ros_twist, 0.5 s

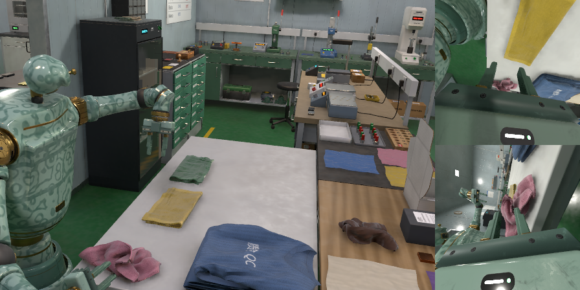R 511 -342 869, 20 98 -2, 40 -10 -91, 29. L 459 180 1022, -1 -30 -95, 100 1 -1, 45. Base. Camera 974 -1239 1599, -18 92 -34, 98 21 5

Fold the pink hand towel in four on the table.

right_twist: {linear: {x: 0.020, y: 0.066, z: -0.009}, angular: {x: 0.01, y: 0.02, z: 0.29}}
right_gripper: {position: 0.032}
left_twist: {linear: {x: 0.000, y: 0.000, z: 0.000}, angular: {x: 0.00, y: 0.00, z: 0.00}}
left_gripper: {position: 0.045}
cmd_vel: {linear: {x: 0.000, y: 0.000}, angular: {z: 0.000}}
